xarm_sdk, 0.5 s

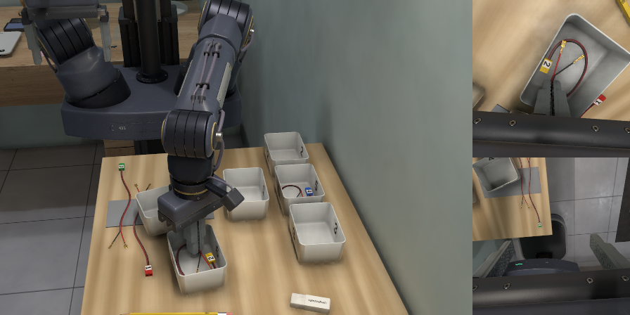R 436 -120 291, 0 0 -100, 0 -100 0, 110. L 667 73 29, 0 0 -100, 59 -81 0, 2. Camera 1345 49 659, -82 11 -55, 13 99 1
right.set_servo_cartesian([435.9, -119.8, 291.5, -180.0, 0.2, 0.0])
right.set_gripper_position(850)
left.set_servo_cartesian([666.9, 72.6, 29.0, -179.8, 0.2, 36.1])
left.set_gripper_position(19)

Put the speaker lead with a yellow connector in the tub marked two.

right.set_servo_cartesian([435.5, -119.9, 291.7, -180.0, 0.1, 0.0])
left.set_servo_cartesian([671.3, 72.6, 133.9, -184.0, -1.9, 51.8])
left.set_gripper_position(37)
